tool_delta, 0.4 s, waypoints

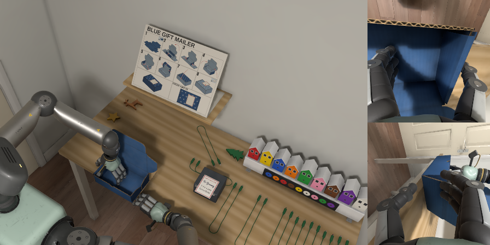R -145 1428 755, -80 29 53, -24 -96 16, 44, tips 0 -32 145, 23 30 147, 0 29 146, -23 30 147. L -308 1431 928, -16 98 9, -85 -18 50, 119, tips 0 70 145, 23 -68 147, 0 -67 147, -23 -71 146. Base. Camera 2243, 2 75 66, 100 -3 0

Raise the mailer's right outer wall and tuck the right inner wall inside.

R470533509517505498502t500499500i500501499m500501500r500503501 L502501514493500500504t500500500i500501501m500496499r500501501 B500500500
